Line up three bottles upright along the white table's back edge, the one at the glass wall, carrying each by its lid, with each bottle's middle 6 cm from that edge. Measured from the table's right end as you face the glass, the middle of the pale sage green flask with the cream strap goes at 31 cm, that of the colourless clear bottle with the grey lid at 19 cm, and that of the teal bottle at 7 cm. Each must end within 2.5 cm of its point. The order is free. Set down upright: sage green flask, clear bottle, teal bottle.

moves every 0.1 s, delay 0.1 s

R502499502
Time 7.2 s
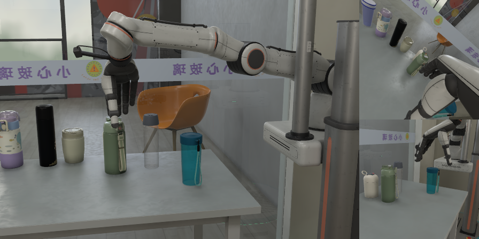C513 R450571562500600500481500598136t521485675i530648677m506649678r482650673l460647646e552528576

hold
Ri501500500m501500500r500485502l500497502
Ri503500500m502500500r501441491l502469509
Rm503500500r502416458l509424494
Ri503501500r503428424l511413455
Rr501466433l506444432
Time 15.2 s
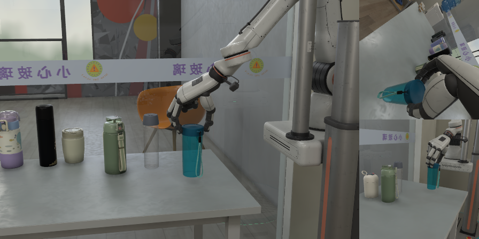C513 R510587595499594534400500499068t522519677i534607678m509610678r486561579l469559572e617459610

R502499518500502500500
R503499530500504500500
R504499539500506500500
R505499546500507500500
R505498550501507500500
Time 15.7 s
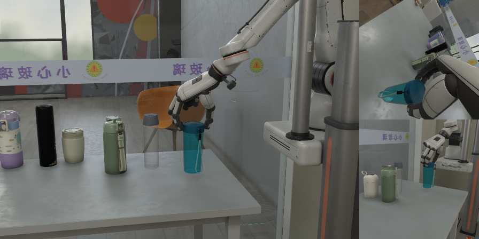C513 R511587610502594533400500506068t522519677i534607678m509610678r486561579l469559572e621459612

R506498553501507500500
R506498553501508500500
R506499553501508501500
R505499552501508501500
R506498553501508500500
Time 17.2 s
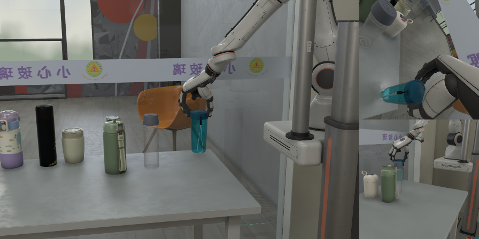C513 R518593682515594531409501541068t522519677i534607678m509610678r486561579l469559572e611461623

R500504499
hold
hold
hold
hold
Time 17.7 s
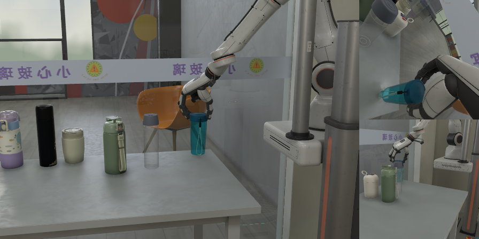C513 R518595682514594532409500541068t522519677i534607678m509610678r486561579l469559572e609461623

R501500500
hold
hold
hold
hold
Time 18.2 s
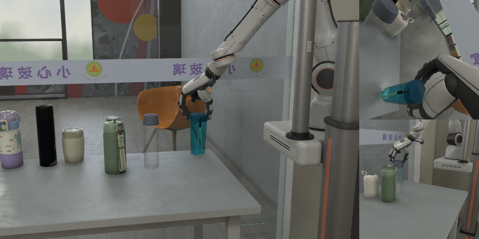C513 R518595682514594532409500541068t522519677i534607678m509610678r486561579l469559572e609461623

hold
hold
hold
R501499500t501517498i499492499m500491498
R501497500t500503500i500499500m500498500
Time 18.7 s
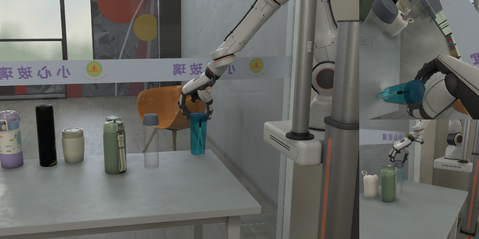C513 R518595682514594532409500541068t522519676i534607678m509610678r486561579l469559572e609461623

Rt500499500i500501500m500501500
R501498500t500499500i500502500m500502500
Rt500499500i500502500m500502500
Rt500498500i500502500m500502500
Rt500494500i500509500m500508500r500498503l501498503
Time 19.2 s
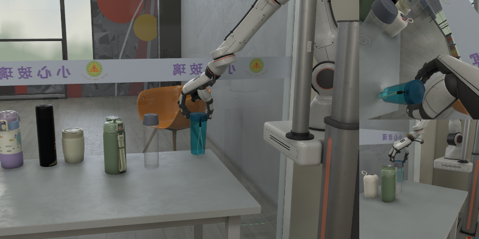C513 R518595682514594532409500541074t522516677i534610678m509612678r486561579l469559572e610461623

Rt500490500i500514500m500512500r500498505l500498504
R501495500t500494500r500495507l501497508
R501490499r500498508l500499506
R501484499r500500506
R500479499r500501505l500500502
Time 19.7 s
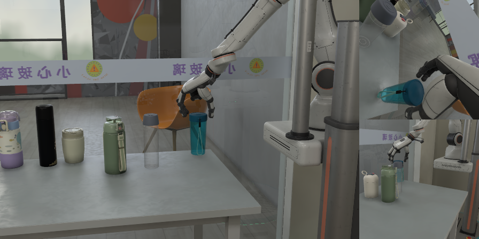C513 R518593682514594532409500541094t522508677i534624678m510624678r486556587l469556579e611461623

R496470496r500500503l501500502
R490463490r500500503l501500502
R480465480500499500500r500500503l501500502
R471473472499498499500l500500502
R466484467499498499500
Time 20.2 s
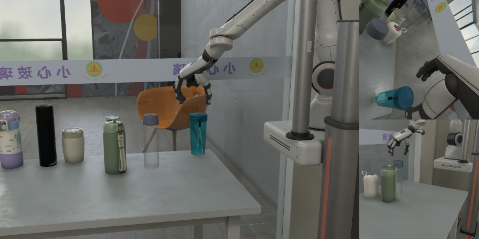C513 R513577677513594532408499540094t522508677i534624678m509624678r486557593l470556582e619459619

R464493466500498500500l500499502
R463497465500498500500
R462499464499498501500
R463500464499498501500
R463500465500498501500
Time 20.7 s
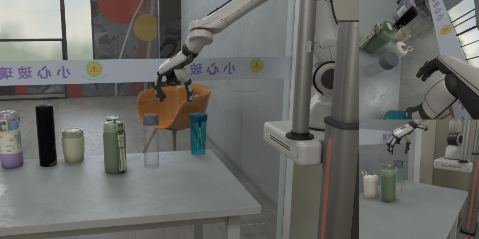C513 R493572658513594532407501537094t522508677i534624678m509624678r486557594l469555585e607461618

R465499467500498501500
R468499469499498501500
R475499475499498501500
R483499484
R492499492
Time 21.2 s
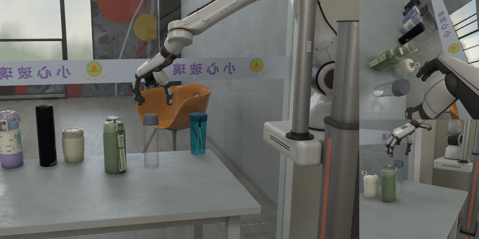C513 R473572640512594533406501534094t522508677i534624678m509624678r486557594l469555585e592467614

hold
hold
hold
R501508501500499500500t500503500i500497500m499497500
R500518500t500505500i500494500m499495500
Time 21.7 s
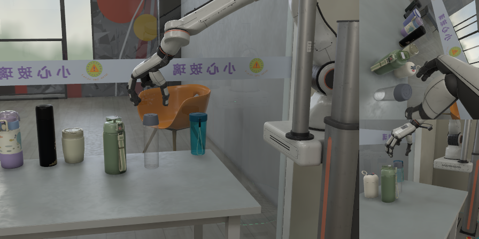C513 R472572638512594532406500534094t522508677i534624678m509624678r486557594l469555585e592467614

R500527500
R500529500500499501500t499505500i500495500m500495500
R501525500t499504500i500495500m500495500
R501517500500500501500t500504500i500495500m500495500
R501508500t500504500i500495500m500495500
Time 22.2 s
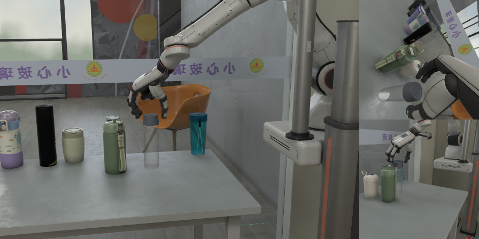C513 R471587638511594533405500532079t521515677i534616678m509617678r486557594l469555585e585470614

Rt500504500i500495500m500495500
Rt500504500i500495500m500494500
Rt500504500i500495500m500494500
Rt500504500i500495500m500494500
Rt500504500i500495500m500494500
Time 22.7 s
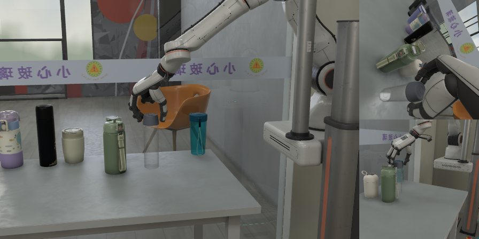C513 R471588638511594532405500532067t521521677i534609678m509609678r486557594l469555585e585470614

Rt500504500i500495500m500494500
Rt500504500i500495500m500494500
Rt500504500i500495500m500494500
Rt500505500i500495500m500494500
Rt500499500i500495500m500500499
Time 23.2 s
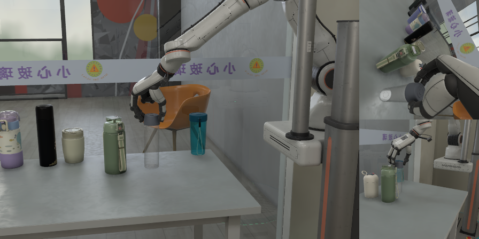C513 R471588638511594532405500532054t521526677i534601678m508601679r486557594l469555585e585470614

R501499500t500502500i499500500m500498499
Rt501512498i499496499m500494498r500500498l501501498
Rt501523496i499492498m500489497r500500496l501501496
R501496500t502529494i499488497m500486496
R501492500r499500496l501501496
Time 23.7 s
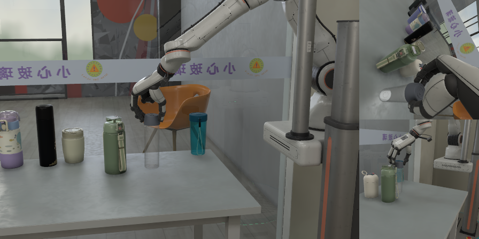C513 R471588638511594532405500532050t522527676i534599678m509599678r486557592l470556582e585470614

R501487500i498487497m500485495r499500496l501501496
R501485500r500500496
R501485500r500501496l500501497
R501488500r500501496l500501497
hold
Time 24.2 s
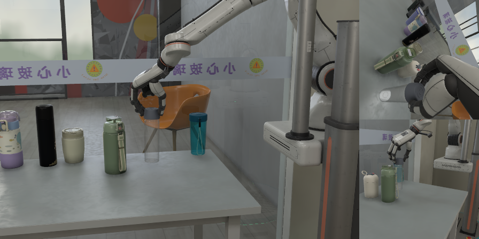C513 R472581638511594532405500532049t522528677i534598678m509599678r486558585l470558576e588469614

R501498501r500501496l500501497
hold
hold
R501499500t501528494r499502498l500501498
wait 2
R501499499
hold
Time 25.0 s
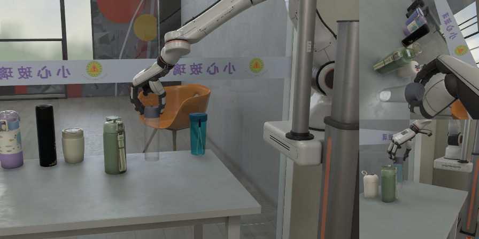C513 R471580638511594532405500532049t521528676i534598678m509599678r486560580l469560572e589469614

R501499500
hold
hold
R504499507
R507499514
R511499523
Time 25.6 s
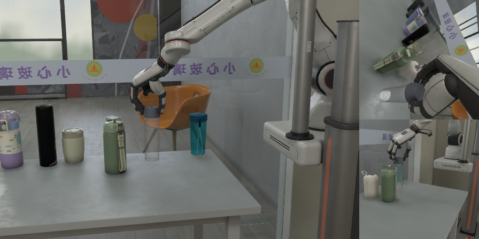C513 R472580639511594533405500532049t521528676i534598678m509599678r486560580l469560572e589468614

R515499531
R518499539
R520499542
R521499544500501500500
R520500543
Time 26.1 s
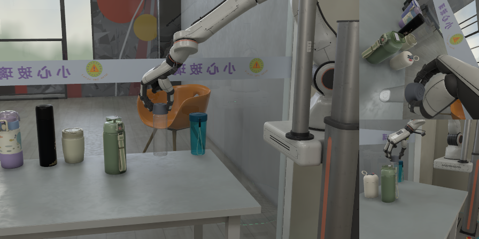C513 R480581657511594532405500532049t521528676i534598678m509599678r486560580l469560572e595466619

R518504539
R515509532
R509512519
R505514509
R502511502t503528494r500501499
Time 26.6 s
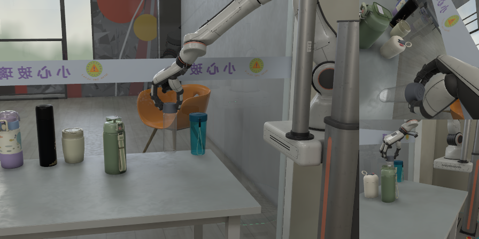C513 R488585676511594532406500533049t521528676i534598678m509599678r486560580l469560572e596466625

R502508500
R501503500
hold
hold
Rt501514498i499494499m500492498
R502500500t501500500i500499500m500499500
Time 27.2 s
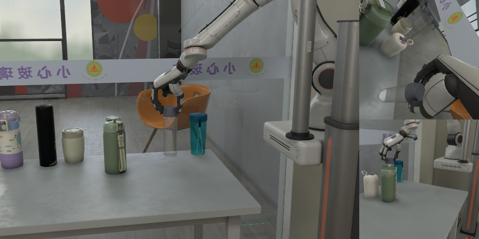C513 R488588677511594532406500533050t521527677i534599678m509599678r486561579l469560572e595466625

Rt500499500i500501500m500501500
Rt500499500i500502500m500502500
Rt500499500i500503500m500502500
Rt500498500i500503500m500503500
Rt500492500i500511500m500512500r500498505l501498505
R501498499t500488500i500515500m500516499l500498504
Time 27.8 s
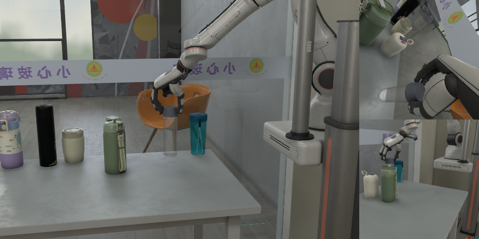C513 R488588677511594532406500533057t521524677i534602678m509603678r486561579l469560572e595466625

R501492499t500485500i500518500m500518499r500497510l501497508
R500484499t500484500i500517500m500517500l500499505
R496475496500498500500t500488500i500514500m500513500r500500505l500500505
R491470489500497500500t500494500i500508500r500500503l500500502
R482473479500495500500r500500503l501500502
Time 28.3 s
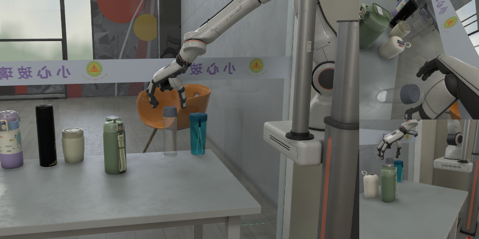C513 R487580675510594533405499531103t521503677i534628678m509628678r486558590l469557581e598465624

R473480471500492499500l501500502
R468488467500490499500r500500502l501500502
R468495465499489500500
R467498464499489501500l501499501
R468499465500490501500
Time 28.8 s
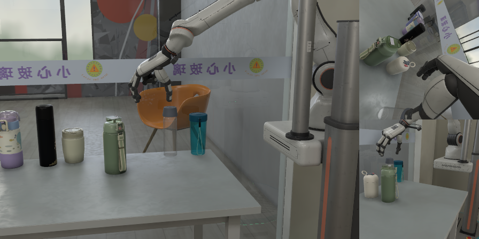C513 R469573656505594534401501513105t521503677i534629678m509630678r486558593l470556584e592467621

R467499465500490501500l500499501
R467500465499489501500
R467500466499489501500
R467500465499489501500
R469499467499490501500
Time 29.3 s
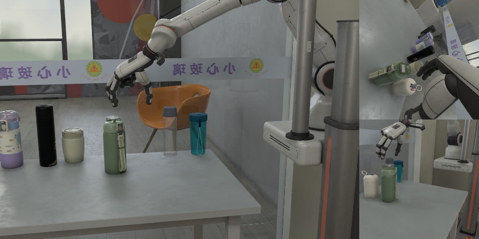C513 R452573639499594535400501495105t521503677i534629678m509630678r486558594l469555585e583472618

R471499470499491501500
R478500477499493501500
R486500484500495502500
R494499493
R499499499499499501500
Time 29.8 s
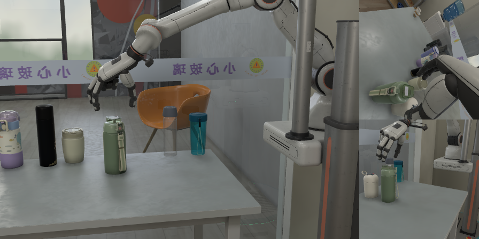C513 R439573625494594534402501482105t521503677i534629678m509630678r486558594l469555585e573479615

hold
hold
R501506501t500502500i500498500m500497500
R501515501t500504500i500496500m500495500
R501526502500500501500t500504500m500495500
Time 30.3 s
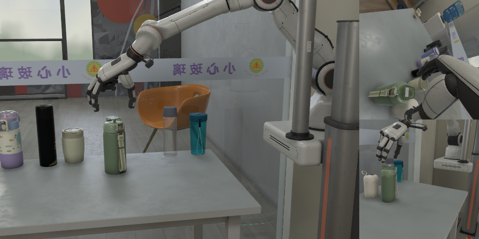C513 R439575626494594534402501481103t521504677i534628678m509629678r486558594l469555585e573479615

R501532502t500504500i500496500m500495500
R501532501t500504500i500496500m500495500
R501528501t500504500i500496500m500495500
R501520501t500504500i500496500m500495500
R501514500t500504500i500496500m500495500
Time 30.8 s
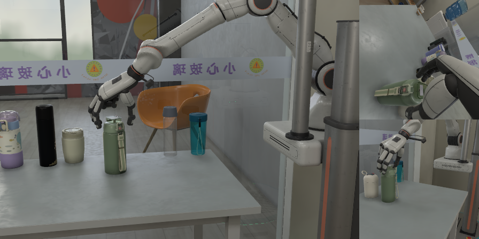C513 R439591626494594534402500481090t521510677i534622678m509620678r486558594l469555585e568483615

R501506500t500504500i500495500m500495500
Rt500504500i500495500m500495500
Rt500504500i500495500m500495500
Rt500504500i500495500m500495500
Rt500504500i500495500m500499500
